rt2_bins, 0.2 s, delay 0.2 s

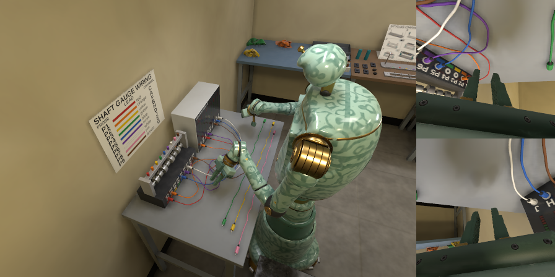R 417 -367 92, 45 -47 -76, 74 67 2, 23. L 407 188 92, 43 48 -77, -74 67 0, 23. Base. Camera 121 799 1014, 32 -65 -68, -92 -40 -5

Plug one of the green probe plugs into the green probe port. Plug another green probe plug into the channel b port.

0 106 113 124 127 128 98 202 107 152 124 128 127 158 202 128 128 128
